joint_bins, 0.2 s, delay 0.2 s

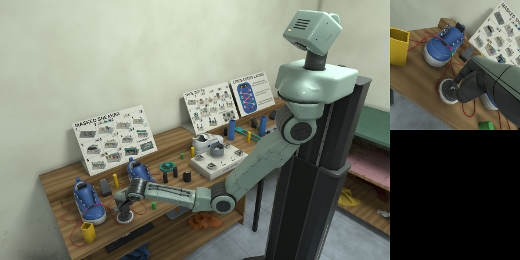R joints 40 29 74 -29 -75 47, 549 -502 30, 1 -6 -100, 6 -100 6, 0, tips 20 42 149, 22 69 150, 8 52 82, -13 49 72. Torso joints 632. Base. Camera 837 419 952, -54 -70 -47, -79 62 -1

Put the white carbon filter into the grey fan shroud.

136 120 155 127 110 122 0 128 128 128 128 129 128 128 129 127 128 128 128 128 128 128 128
